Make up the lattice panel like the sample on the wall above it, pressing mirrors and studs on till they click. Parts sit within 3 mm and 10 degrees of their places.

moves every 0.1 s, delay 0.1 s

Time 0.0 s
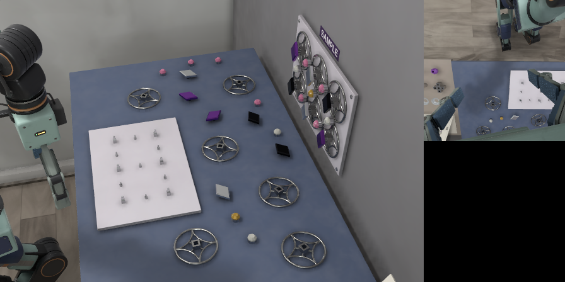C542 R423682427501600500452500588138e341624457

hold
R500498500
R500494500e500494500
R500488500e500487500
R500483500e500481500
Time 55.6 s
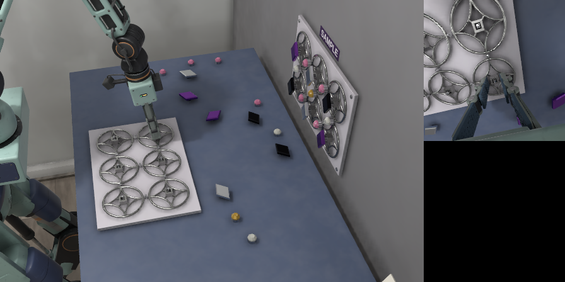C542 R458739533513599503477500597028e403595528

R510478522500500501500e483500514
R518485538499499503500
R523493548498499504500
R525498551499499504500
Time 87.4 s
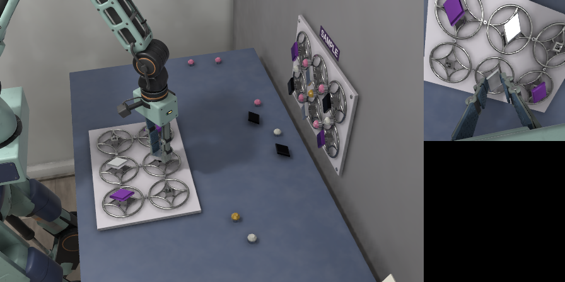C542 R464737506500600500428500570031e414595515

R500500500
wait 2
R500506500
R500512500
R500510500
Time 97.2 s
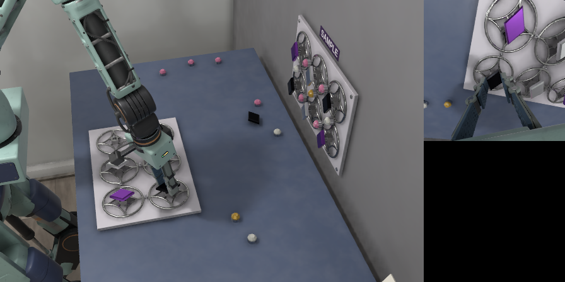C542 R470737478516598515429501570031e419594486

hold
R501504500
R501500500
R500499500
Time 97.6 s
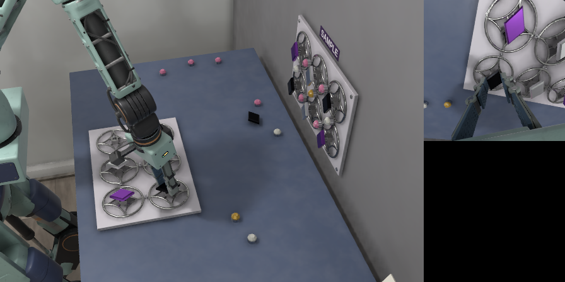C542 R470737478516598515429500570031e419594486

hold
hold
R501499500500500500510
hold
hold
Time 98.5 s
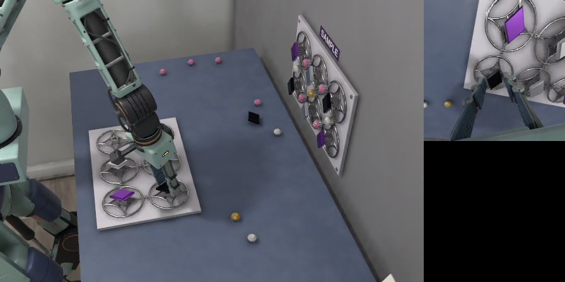C542 R470735478516598515429501570041e416592487

R518481524499512502500
R530487538499519504500
R536494547499523505500
R539499550499524504500
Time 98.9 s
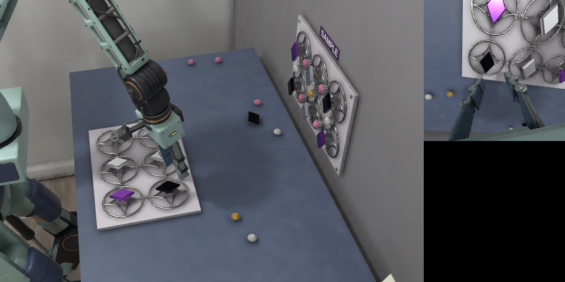C542 R479728489514598512445498583048e416593502

R539501550499524503500
R539500551500524503500e514527548
R539500551500524504500e514531546
R539501551500524504500
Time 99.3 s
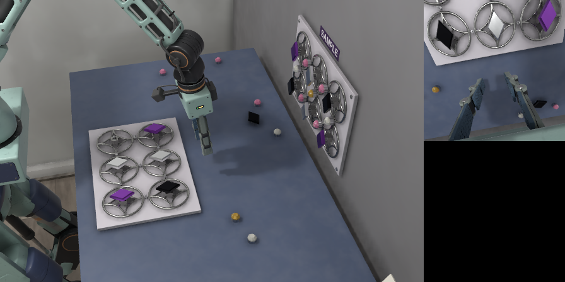C542 R496727511511599506477497597048e423605522

R540501551500525503500
R539501550500524503500
R539500551500524503500
R538505548500524503500
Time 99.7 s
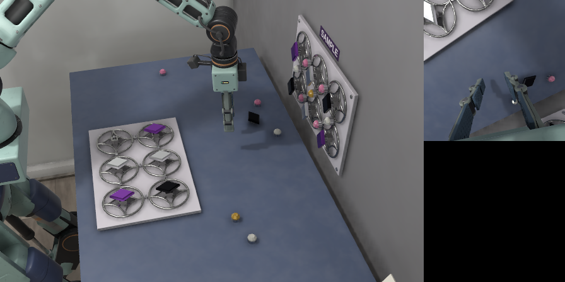C542 R513728533506600502512497599048e431623535

R535512544500523502500
R529519536500520502500
R518522522501515501500
R509521509501510501500
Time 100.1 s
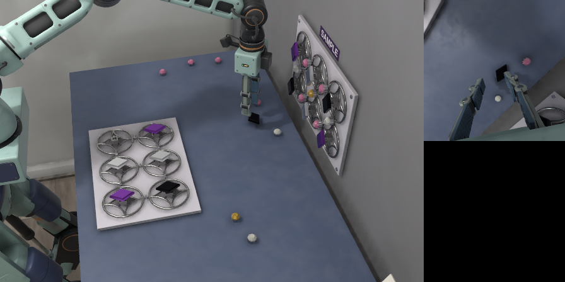C542 R526734551501600499543501590048e442646536

R504511502502505500500
hold
hold
hold
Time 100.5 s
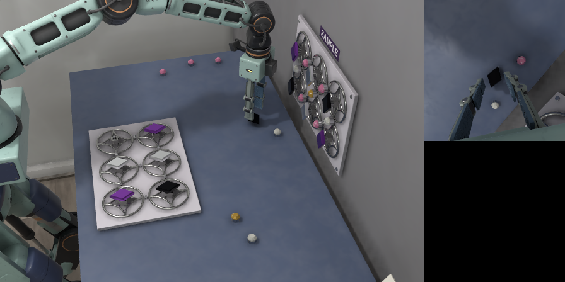C542 R527738552500600500549500587048e443648535

R501504500
R501508500
R500512499
R500513500
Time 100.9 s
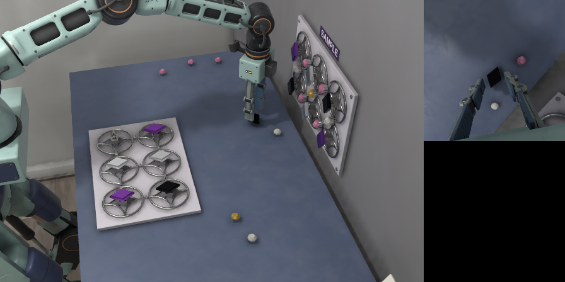C542 R527740552500600501548499588048e443650535

R500510500
R500505500
R500502500
hold
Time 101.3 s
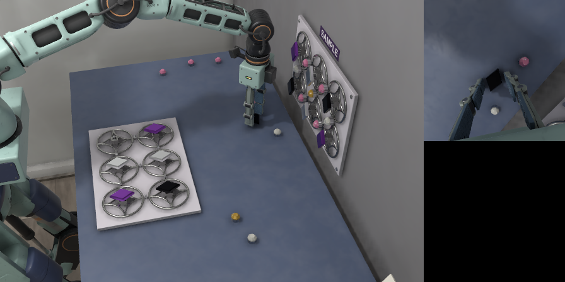C542 R527744552500600501548499588048e444651535

R500500500500500500481
hold
hold
hold
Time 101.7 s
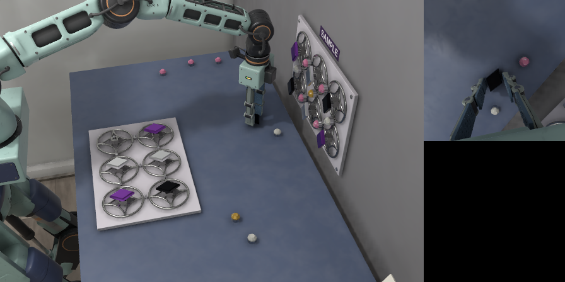C542 R527744552500600501548499588032e444651535

hold
hold
R500500500500500500496
hold
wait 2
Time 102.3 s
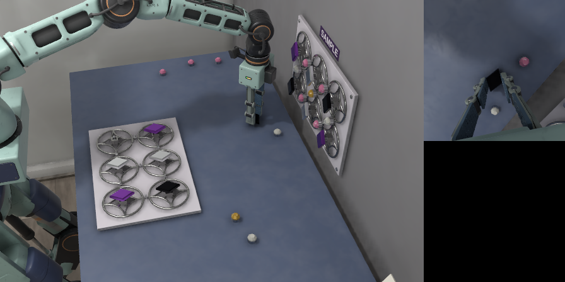C542 R527744552500600501548499588031e444651535

hold
R500492500
R499481500500499500500
R492468498500493500500e488475506
R482462496500486500500
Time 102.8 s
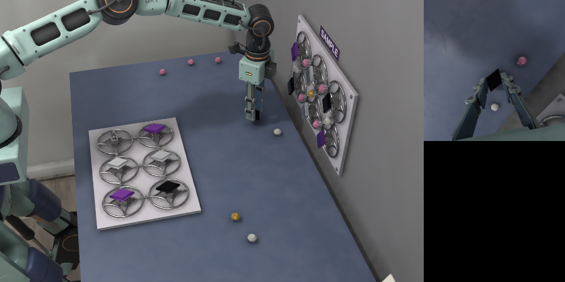C542 R526736552501600501544499590031e441646536

R467469492499482500500
R452482488499480500500
R443493486499480501500
R442497485499480501500
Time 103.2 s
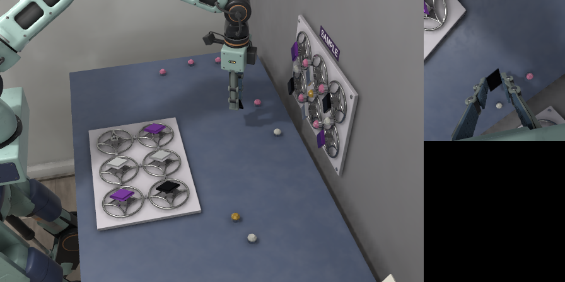C542 R507727547502600501517499598031e426622540

R444500485499480501500e466461497
R442500485499479501500e466464493
R442500485499479501500e468466489
R443500485499480501500e471469485
